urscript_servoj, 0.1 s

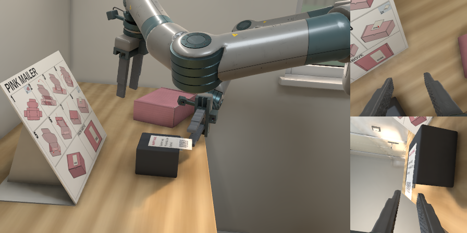R joints 77 9 -123 89 -125 -26 -74, 489 251 81, -13 98 -15, 2 -15 -99, 32. L joints 71 40 -59 92 74 -96 46, 700 248 180, 17 -14 -98, -1 -99 14, 60. Torso joints 799. Base. Camera 153 1226 475, 35 -88 -31, -92 -39 8
servoj([1.3378, 0.1531, -2.1384, 1.5576, -2.1754, -0.4559, -1.2920]) # right
rq_move(191) # right
servoj([1.2422, 0.6929, -1.0342, 1.6084, 1.2845, -1.6711, 0.7990]) # left
rq_move(135) # left
set_torso([0.799])
set_base([0.000, 0.000, 0.0000])

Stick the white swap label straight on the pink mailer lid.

servoj([1.3231, 0.1288, -2.1230, 1.5378, -2.1656, -0.4366, -1.2998]) # right
servoj([1.2424, 0.6920, -1.0344, 1.6079, 1.2844, -1.6711, 0.7993]) # left
set_base([0.000, 0.000, 0.0005])
